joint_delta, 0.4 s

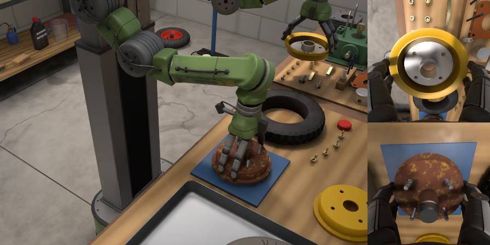R joints -6 -17 50 69 134 128 51, 456 -156 858, -1 -1 -100, 1 100 -1, 126, tips 19 -73 146, 18 73 146, -18 73 146, -18 -73 146. L joints 25 -19 64 73 75 -165 -130, 423 356 971, -1 0 -100, 100 -1 -1, 126, tips 18 82 141, 18 -83 141, -18 -83 141, -18 82 141. Torso joints 779. Base. Camera 770 -876 1566, -45 65 -61, 82 57 0

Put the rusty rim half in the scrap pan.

R501483551504460561458488t499531505i500451505m500453505r500549505 L500496507499502497502500t497468508i503540509m503552509r503452509 B500500500
